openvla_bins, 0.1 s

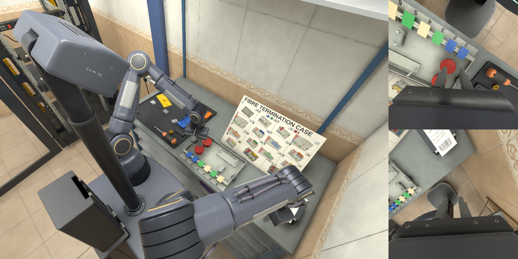R 229 275 630, -2 65 76, 28 73 -62, 26. L 11 73 1007, -3 66 75, -96 -23 17, 30. Base. Camera 902, 2 -65 -76

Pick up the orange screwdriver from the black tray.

128 128 128 128 128 128 60 118 123 132 128 118 117 70 128 128 128
